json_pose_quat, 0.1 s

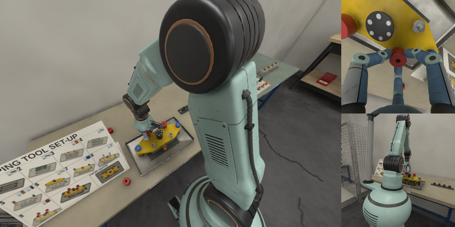R 384 76 126, 0 -1 -100, -6 100 -1, 27, tips 0 -21 146, 19 11 146, -19 11 146. Base. Camera 35 166 694, 53 -37 -77, -57 -82 0
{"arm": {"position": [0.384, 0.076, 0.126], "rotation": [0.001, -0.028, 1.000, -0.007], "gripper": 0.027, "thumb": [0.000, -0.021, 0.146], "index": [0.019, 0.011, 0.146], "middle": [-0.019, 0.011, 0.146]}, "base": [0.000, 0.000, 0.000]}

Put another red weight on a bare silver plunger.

{"arm": {"position": [0.384, 0.076, 0.127], "gripper": 0.013, "thumb": [0.000, -0.020, 0.145], "index": [0.017, 0.010, 0.145], "middle": [-0.017, 0.010, 0.145]}}
